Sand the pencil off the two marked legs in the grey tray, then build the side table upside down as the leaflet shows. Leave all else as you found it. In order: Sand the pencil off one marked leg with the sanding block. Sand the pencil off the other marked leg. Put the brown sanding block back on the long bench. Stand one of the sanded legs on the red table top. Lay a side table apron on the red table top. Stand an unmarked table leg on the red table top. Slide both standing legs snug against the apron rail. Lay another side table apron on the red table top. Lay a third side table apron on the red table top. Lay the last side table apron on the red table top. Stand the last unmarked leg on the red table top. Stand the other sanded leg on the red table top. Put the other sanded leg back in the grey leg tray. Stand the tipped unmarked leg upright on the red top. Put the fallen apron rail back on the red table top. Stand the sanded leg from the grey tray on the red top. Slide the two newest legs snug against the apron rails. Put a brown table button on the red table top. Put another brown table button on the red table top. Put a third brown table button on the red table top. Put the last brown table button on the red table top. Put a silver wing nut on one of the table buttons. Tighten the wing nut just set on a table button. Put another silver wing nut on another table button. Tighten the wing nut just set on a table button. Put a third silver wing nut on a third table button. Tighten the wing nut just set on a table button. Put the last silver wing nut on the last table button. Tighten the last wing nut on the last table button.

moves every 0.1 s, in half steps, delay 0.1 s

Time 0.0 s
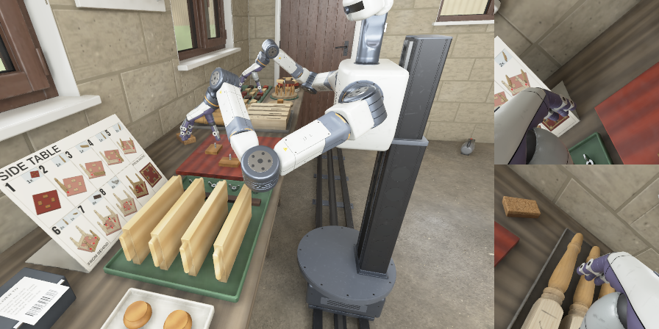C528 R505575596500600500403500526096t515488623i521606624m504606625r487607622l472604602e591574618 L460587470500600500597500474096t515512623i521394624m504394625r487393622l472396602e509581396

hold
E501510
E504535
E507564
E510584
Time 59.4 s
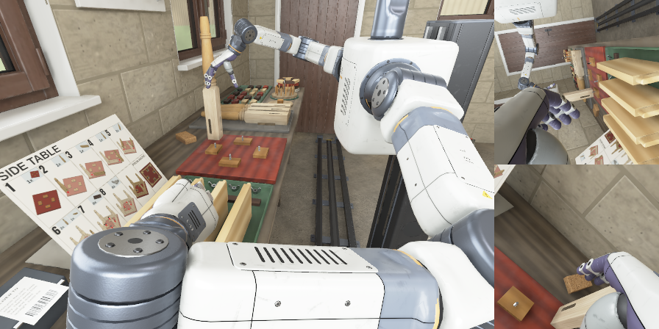C528 R473554523500600500400500508096t515488623i521606624m504606625r487607622l472604602e565526567 L474564322438553558435507424073t515497625i521409626m504409626r488409622l473409609e562554293

L500500502 B503514560
B503513555
B504511549
B504509542
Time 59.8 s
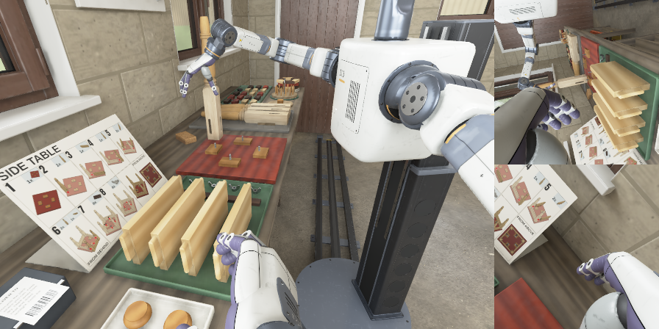C528 R457554493500600500400500490096t515488623i521606624m504606625r487607622l472604602e539526552 L493564295429553546449507414073t515497625i521409626m504409626r488409622l473409609e585554282

B503508535
B502506528
B502504521
B501502513
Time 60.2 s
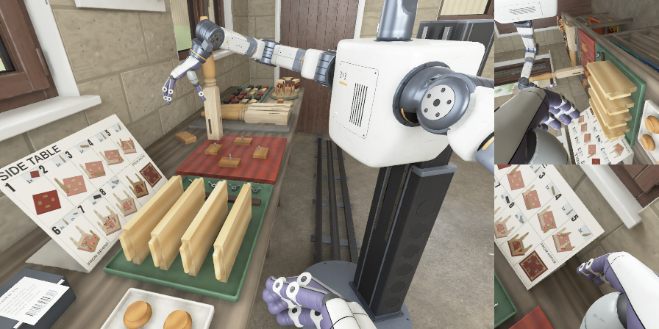C528 R449554473500600500402500480096t515488623i521606624m504606625r487607622l472604602e524526541 L507564281424553538459507409073t515497625i521409626m504409626r488409622l473409609e599554277

hold
hold
hold
hold
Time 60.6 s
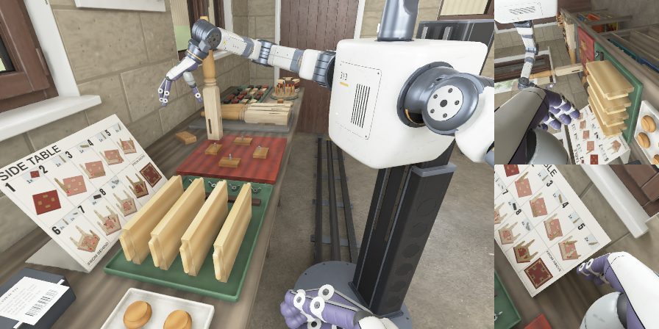C528 R448554469500600500403500477096t515488623i521606624m504606625r487607622l472604602e521526539 L510564278423553536461507408073t515497625i521409626m504409626r488409622l473409609e602554277

hold
R502506496495506497500t500505501i500495501m500494500r500494500l500496502
R505512494488514494500t500512501i500488501m500488500r500488500l500491505
R507518490481522488500i500486501m500488500r500488500l500492504
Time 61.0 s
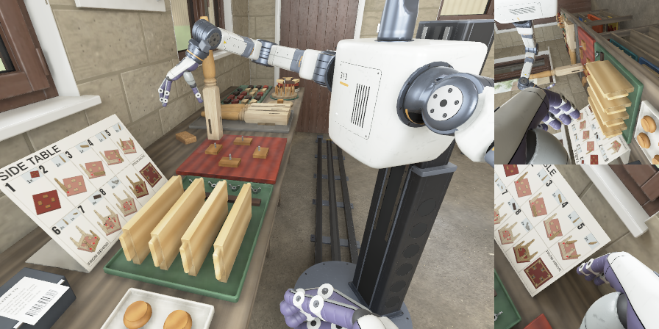C528 R448554469500600499402500479096t515489623i521604625m504605625r487605622l472604603e521526539 L510564278423553536461507408073t515497625i521409626m504409626r488409622l473409609e602554277

R508520488476528485500t500513500i500488500m500488500r500488500l500494503
R507520486474530485500t500512500i500489500m500488500r500488500l501492503
R510522485474530485500t500513500i500489500m500488500r500488500l501492503
R508522484475530483500t500513500i500489500m500488500r500488500l500490502
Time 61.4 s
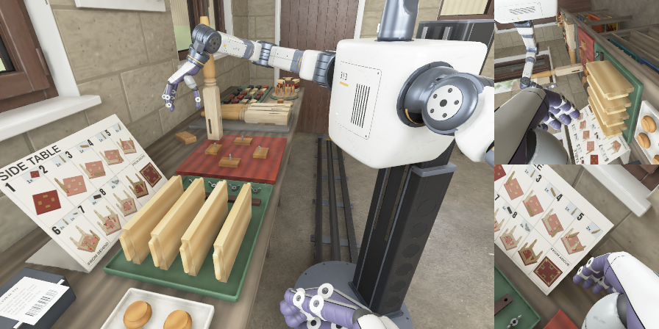C528 R450558467508598484400507495069t515505624i521588626m504589625r488589622l472594607e522528539 L510564278423553536461506408073t515497625i521409626m504409626r488409622l473409609e602554277

R508522484475530483500t500512500i500489500m500488500r500488500l500487500
R506520483476530481500t500502500i500498500m500499500r500494500
R507520481478530482500t501515498i500492499m500496499r500495500l500492499
R506520480478530482500t500502500i500497500m500496500
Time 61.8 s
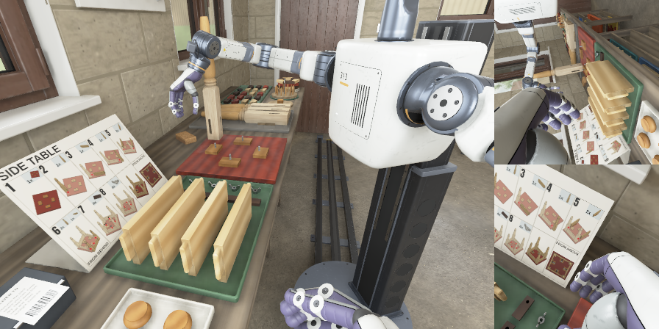C528 R451562463514593466403519513043t515518624i521575626m504576625r488575622l473578609e522529539 L510564278423553536461506408073t515497625i521409626m504409626r488409622l473409609e602554277

R506520479479530480500t500502500m500495500
R506518479479530480500t500504500i500496500m500498500
R506518476480528478500t500499500i500500499m500499500
R506520476480528478500i500501500
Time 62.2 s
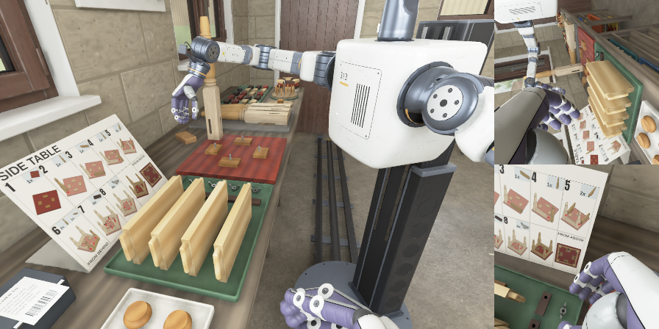C528 R453565458517585449410534528035t515522624i521572626m504573625r488573622l473575609e521530539 L510564278423553536461506408073t515497625i521409626m504409626r488409622l473409609e602554277

R505518473480528478500i500502500
R505520473481530477500
R505518473481530477500
R506518471481530475500
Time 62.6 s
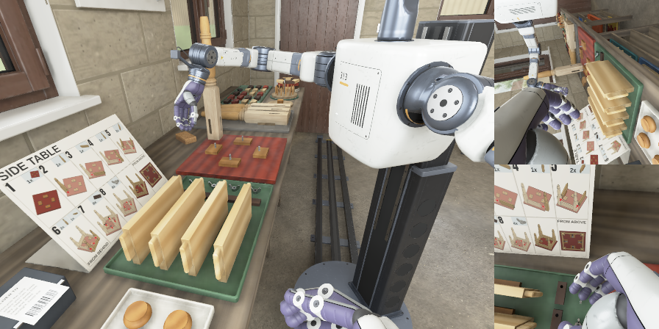C528 R454568452517574435423551538036t515522624i521572625m504572625r488573622l473575609e519532538 L510564278423553536461506408073t515497625i521409626m504409626r488409622l473409609e602554277

R507516470481528475500e486498488 Le500500500
R506518467484528474500
R506516467485528472500
R507518463486526470500
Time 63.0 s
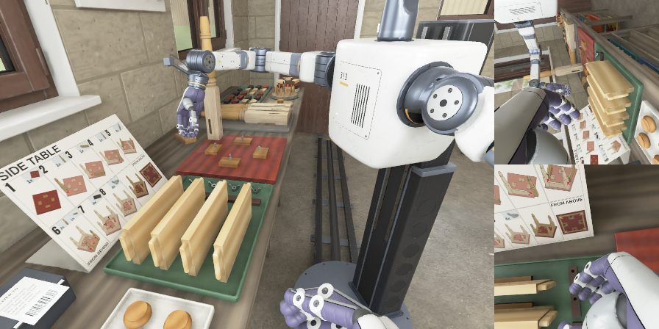C528 R455571446515563424441568544036t515522624i521572625m504572625r488573622l473575609e516532536 L510564278423553536461506408073t515497625i521409626m504409626r488409622l473409609e602554277

R507516463486526470500
R507516461489526469500
R509514460490526470500
R510514458491526469500
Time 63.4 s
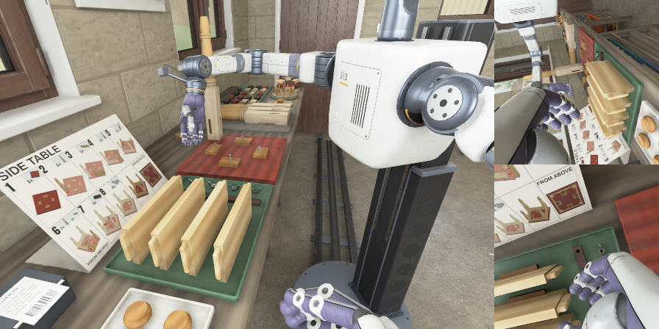C528 R456574439512553416464581546036t515522624i521572625m504572625r488573622l473575609e512533532 L510564278423553536461506408073t515497625i521409626m504409626r488409622l473409609e602554277

R511514456492526467500
R512514454494526468500
R515514454497524467500
R516514452497524467500
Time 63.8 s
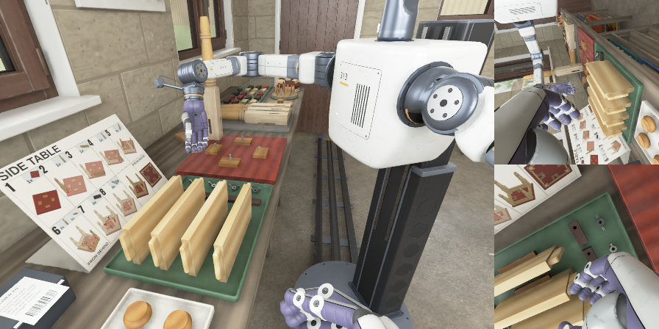C528 R458577430507546412491589546036t515522624i521572625m504572625r488573622l473575609e507535527 L510564278423553536461506408073t515497625i521409626m504409626r488409622l473409609e602554277

R518512451498524465500
R519512449500524464500
R522510448504522466500
R523510447507522465500e467496454
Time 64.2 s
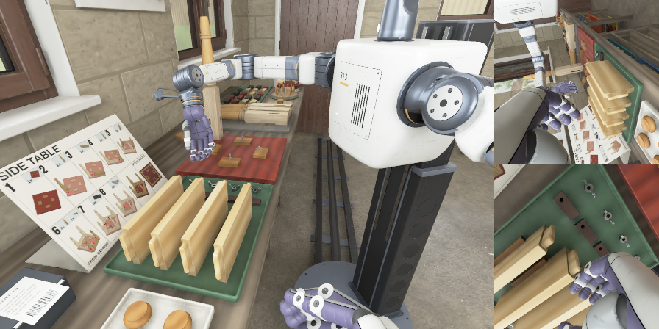C528 R461579421503544410519588544036t515522624i521572625m504572625r488573622l473575609e501536520 L510564278423553536461506408073t515497625i521409626m504409626r488409622l473409609e602554277

R525508446507522465500
R527508447508522466500
R529508447511522465500
R531508448513520466500
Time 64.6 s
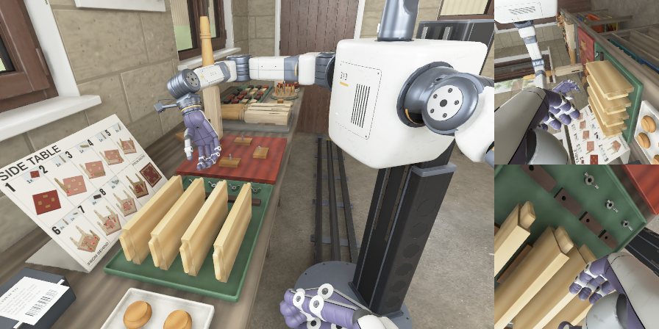C528 R466581410501548412545579543036t515522624i521572625m504572625r488573622l473575609e495536512 L510564278423553536461506408073t515497625i521409626m504409626r488409622l473409609e602554277

R530506450515520467500
R533506449516520468500
R533506452520520470500
R535506453522520471500
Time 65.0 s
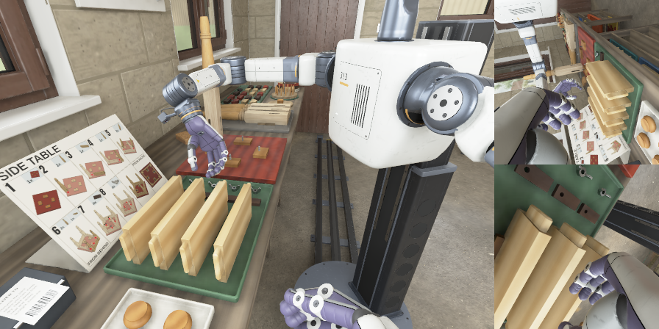C528 R472583401500556417567562542036t515522624i521572625m504572625r488573622l473575609e490536502 L510564278423553536461506408073t515497625i521409626m504409626r488409622l473409609e602554277

R532504456523520472500
R533504456523522472500
R534504459526522475500e485486445
R534506464527520478500e487484446
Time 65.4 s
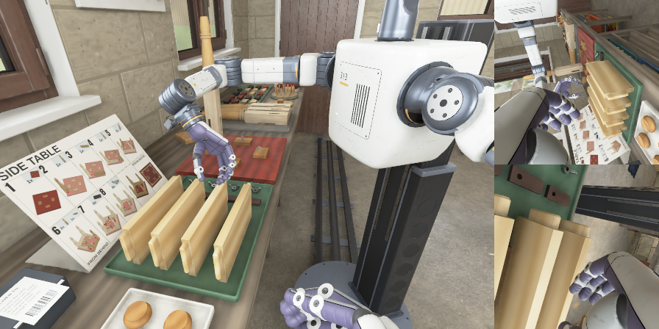C528 R478584392501568427583541539036t515522624i521572625m504572625r488573622l473575609e486535491 L510564278423553536461506408073t515497625i521409626m504409626r488409622l473409609e602554277

R533504465529520479500
R530504468529522479500
R526504471530524481500
R524506474531524484500
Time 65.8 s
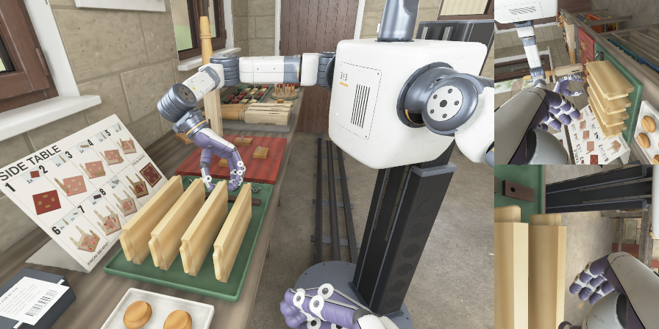C528 R485585386503580441592521533036t515522624i521572625m504572625r488573622l473575609e484532480 L510564278423553536461506408073t515497625i521409626m504409626r488409622l473409609e602554277

R525506477531524487500
R522504480531524489500
R519504480531524489500
R514504482531526491500
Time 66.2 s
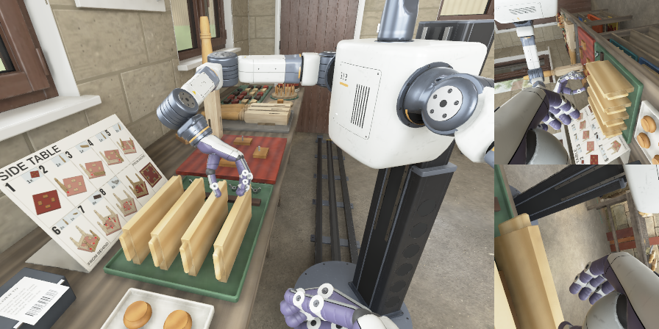C528 R489587382503591458598506520036t515522624i521572625m504572625r488573622l473575609e483530471 L510564278423553536461506408073t515497625i521409626m504409626r488409622l473409609e602554277

R510504485532526494500
R506504488531528496500
R505504491530528498500
R501502494530530499500
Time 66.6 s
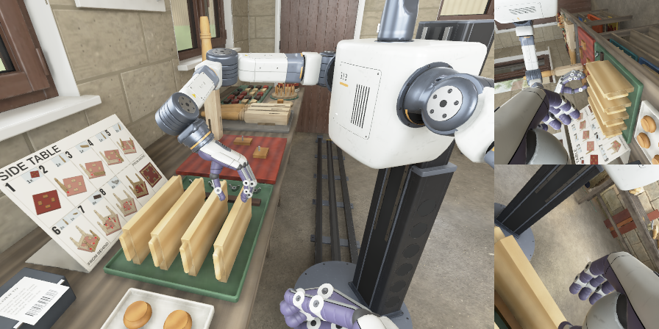C528 R492588380502598478600499503036t515522624i521572625m504572625r488573622l473575609e484527463 L510564278423553536461506408073t515497625i521409626m504409626r488409622l473409609e602554277

R499500493527528500500
R498502495522522500500
R497502496516516499500
R498500499509508500500
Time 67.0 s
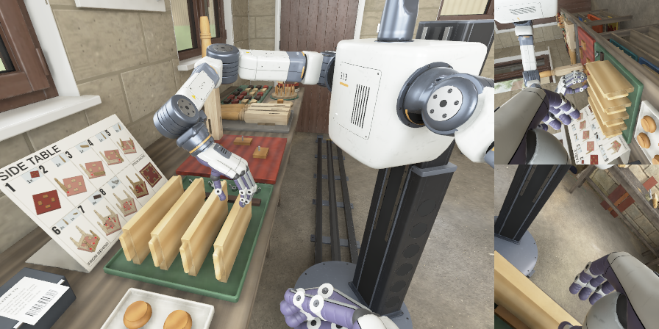C528 R492588379500600496599499484036t515522624i521572625m504572625r488573622l473575609e484524458 L510564278423553536461506408073t515497625i521409626m504409626r488409622l473409609e602554277

hold
hold
hold
hold
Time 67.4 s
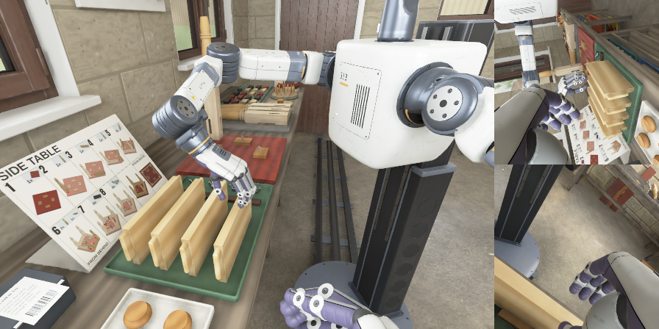C528 R491588379500600500598500481036t515522624i521572625m504572625r488573622l473575609e485524456 L510564278423553536461506408073t515497625i521409626m504409626r488409622l473409609e602554277

R502520501
R504540502
R504556502
R502556501
R500556500
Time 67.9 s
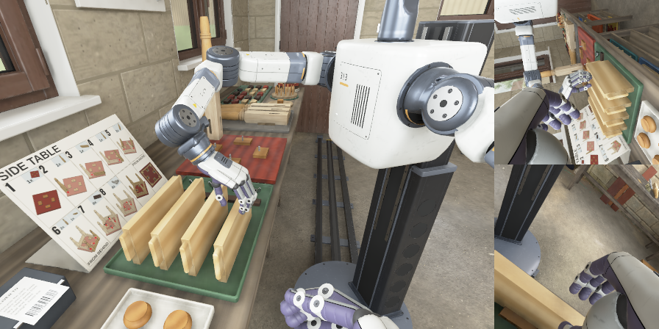C528 R492594379500600500598500481036t515522624i521572625m504572625r488573622l473575609e484527456 L510564278423553536461506408073t515497625i521409626m504409626r488409622l473409609e602554277

R500554500
R500546500
R500536500
R500520500
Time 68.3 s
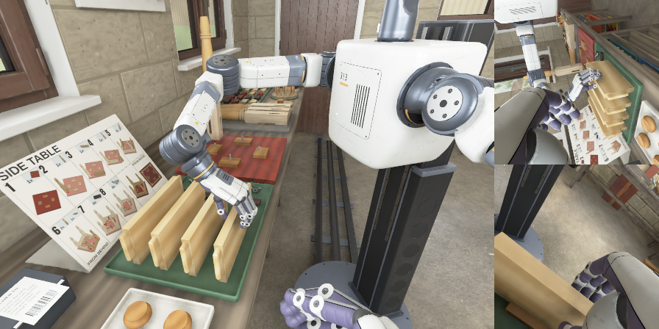C528 R492605379500600500598500481036t515522624i521572625m504572625r488573622l473575609e484533455 L510564278423553536461506408073t515497625i521409626m504409626r488409622l473409609e602554277

hold
hold
Rt500505500i500495500m500494500r500494500l500494500
Rt500511500i500489500m500488500r500488500l500487500
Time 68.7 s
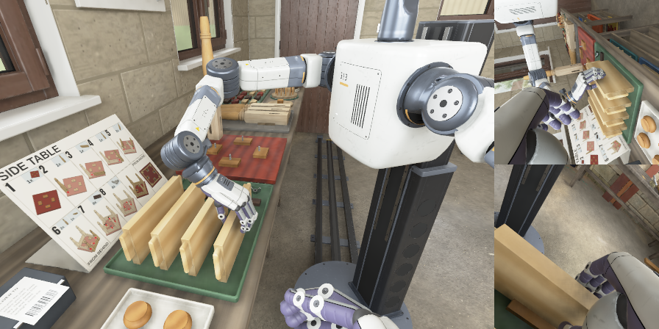C528 R492607379500600500598500481036t515522624i521572625m504572625r488573622l473575609e484534455 L510564278423553536461506408073t515497625i521409626m504409626r488409622l473409609e602554277

Rt500511500i500489500m500488500r500488500l500487500
Rt500510500i500489500l500490500
Rt500498500i500499500m500499500r500494500
Rt500506498i500497499m500499499
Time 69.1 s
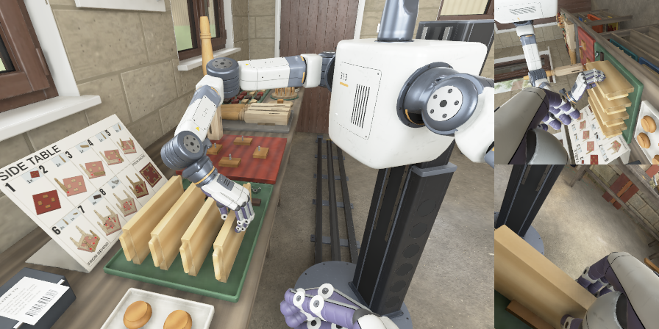C528 R492607379500600500598500481017t515530625i521562626m504561626r488561622l472561609e484534455 L510564278423553536461506408073t515497625i521409626m504409626r488409622l473409609e602554277

Rt501514495i500494497m500497498
Rt502520493i499491496m500495497r500497499
R500498500i499492497m500496498r500496498
R500478500t501519494i499490497m500494498l500498500
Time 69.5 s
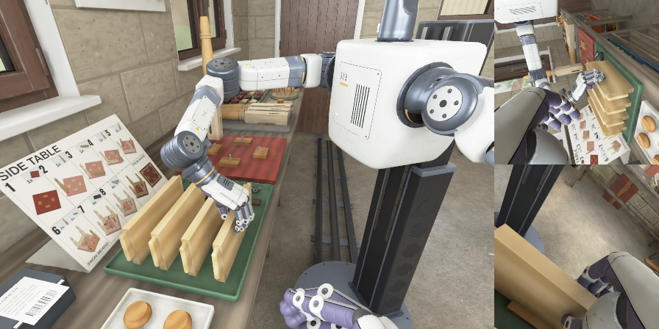C528 R492607379500600500598500481015t515531624i521562625m504561625r487559622l472559609e484534455 L510564278423553536461507408073t515497625i521409626m504409626r488409622l473409609e602554277

R500456500
R500444500
R500448500i500488496r501498499
R500468500
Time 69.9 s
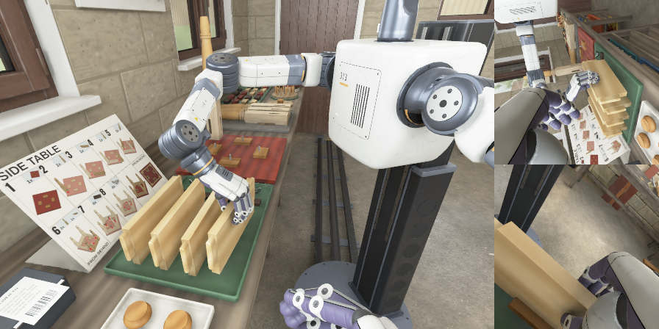C528 R492600379500600500598500481015t516532624i520562625m504560625r487558621l472558609e484531456 L510564278423553536461507408073t515497625i521409626m504409626r488409622l473409609e602554277

R500484500
hold
hold
R504474505498494504500
R509450509498486508500
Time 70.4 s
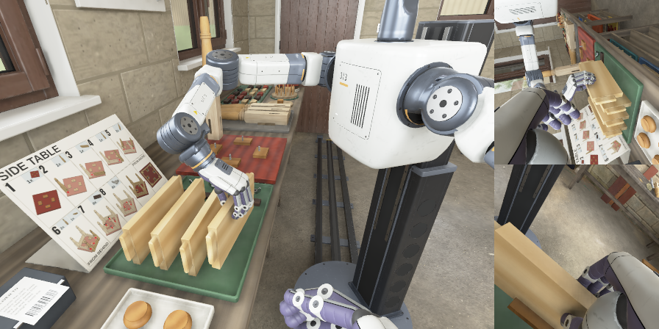C528 R492597379500600500598500481015t516532624i521562625m504560625r488558621l472557609e484529456 L510564278423553536461507408073t515497625i521409626m504409626r488409622l473409609e602554277

R513428514496476512500t499518494r500498499e504442509
R516426517495470513500
R515426519495466515500
R512430520494466517500
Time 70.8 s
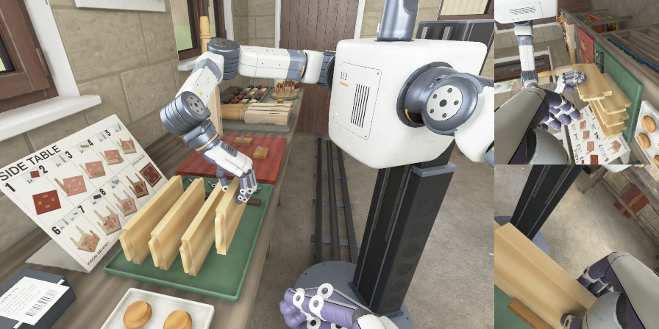C528 R494586382494600497600506494015t516532624i521562625m504560625r487558621l472557609e485520458 L510564278423553536461507408073t515497625i521409626m504409626r488409622l473409609e602554277

R508434520493466519500
R503438520493466519500
R502442519493468519500
R501444516494470517500
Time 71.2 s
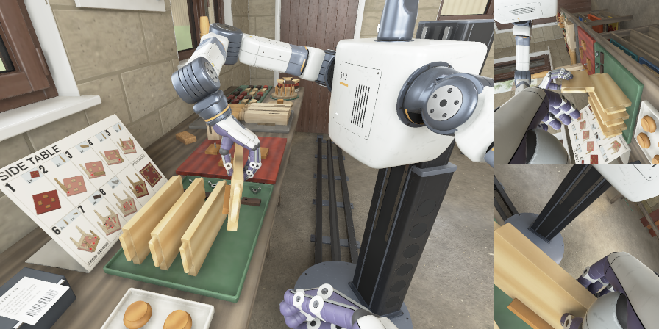C528 R495574385483598489597519516015t516532624i521562625m504560625r487559621l472557609e487510462 L510564278423553536461507408073t515497625i521409626m504409626r488409622l473409609e602554277

R498456513495476513500
R498470508497482510500
R498484504
Rt498518494m501495498r500498500
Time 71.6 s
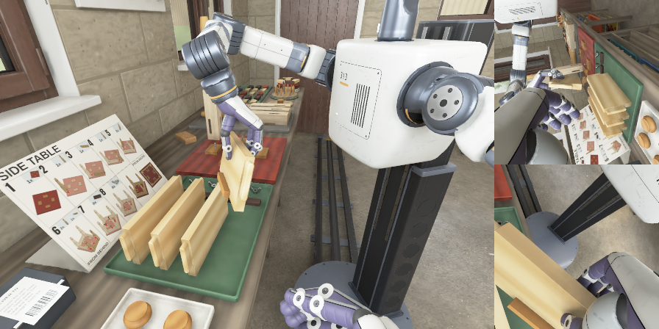C528 R494565388476595482590529532015t516532624i521562625m504560625r487559621l472557609e488505464 L510564278423553536461507408073t515497625i521409626m504409626r488409622l473409609e602554277

R499498502500500500500
hold
hold
Rr501496499
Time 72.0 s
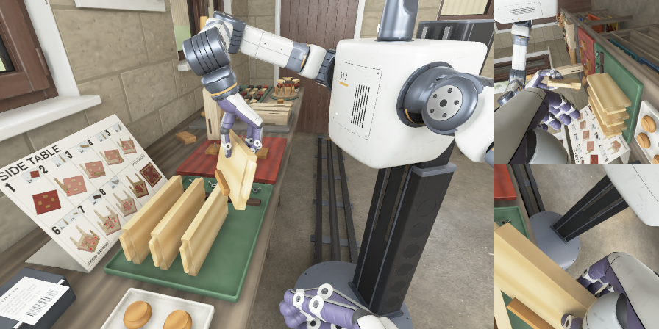C528 R494564388475595482590529533015t515531624i521562625m504561625r487559622l472558609e488504465 L510564278423553536461507408073t515497625i521409626m504409626r488409622l473409609e602554277

B500499499
B496491495
B488478486
B482465478
B479457473
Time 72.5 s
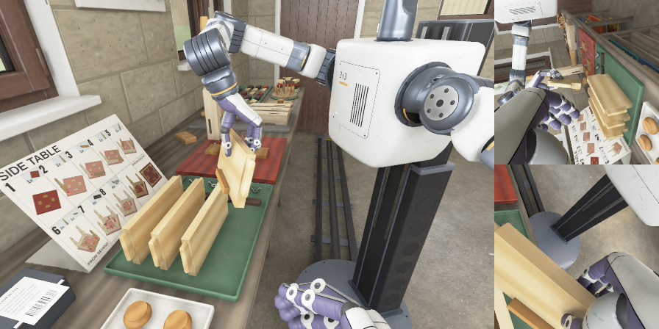C528 R494565392475595483590529531015t515531624i521562625m504561625r488559622l472558609e490504470 L508565282424553538460507409073t515497625i521409626m504409626r488409622l473409609e601554281

B480457474
B484465479
B491480488
hold
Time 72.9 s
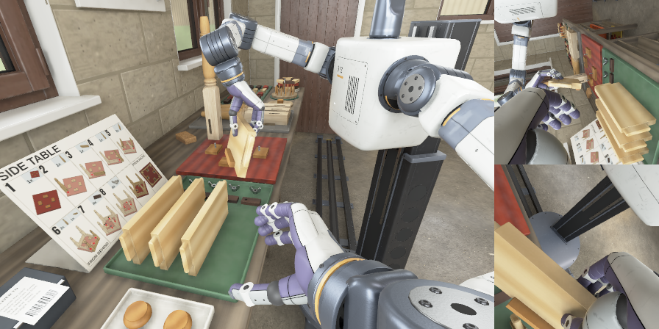C528 R498564422474595483592530524015t515531624i521562625m504561625r488559622l472558609e499504497 L503563311427553543453506412073t515497625i521409626m504409626r488409622l473409609e595554300

hold
hold
hold
hold
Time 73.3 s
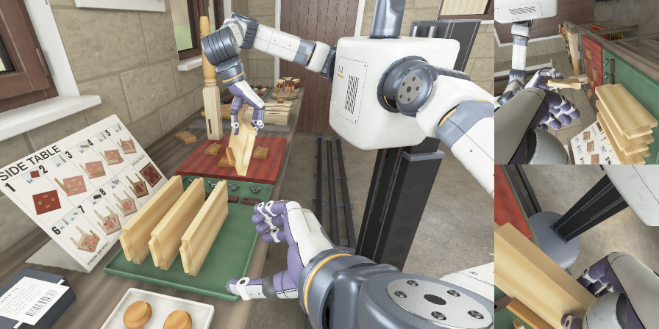C528 R498564421474595484593529524015t515531624i521562625m504561625r488559622l472558609e500504499 L502565311427553544452507412073t515497625i521409626m504409626r488409622l473409609e595554301

hold
hold
hold
R501498498
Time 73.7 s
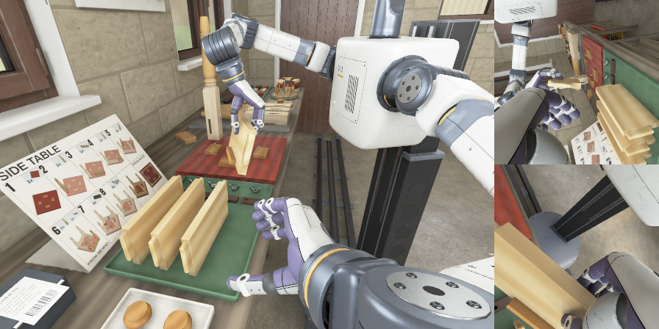C528 R498564422474595484593529524015t515531624i521562625m504561625r488559622l472558609e500504499 L503564312427553543452506412073t515497625i521409626m504409626r488409622l473409609e595554301

hold
hold
R499486504498492506500
R494474509496484511500
